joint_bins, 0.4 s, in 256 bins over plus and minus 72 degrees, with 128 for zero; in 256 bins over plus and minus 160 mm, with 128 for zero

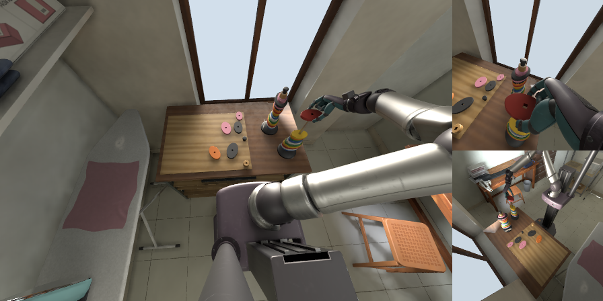R joints 86 43 47 92 18 49 -53, 454 -291 1166, 0 42 -91, 100 0 0, 39, tips 15 9 124, 15 82 125, 7 45 63, -10 42 56, -22 41 51. Torso joints 846. Base. Camera 5 147 1712, 46 -3 -89, -7 -100 0

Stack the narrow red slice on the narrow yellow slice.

128 133 126 129 127 124 124 63 128 128 128 128 128 128 128 128 128 128 128 128 128 128 128 128 128 128 128
